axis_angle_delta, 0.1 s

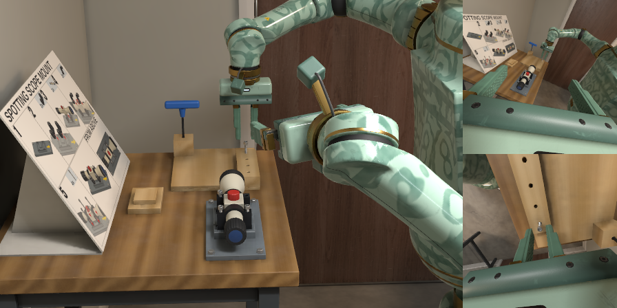R 441 -352 77, -1 0 -100, 100 1 -1, 23. L 396 285 327, 19 -96 -18, -97 -21 10, 110. Base. Camera 510 1241 666, -2 -93 -37, -100 3 -1

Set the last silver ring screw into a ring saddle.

right position: 0.0 0.0 -0.8
left position: 0.0 0.0 0.0
base: 0.0 0.0 0.0
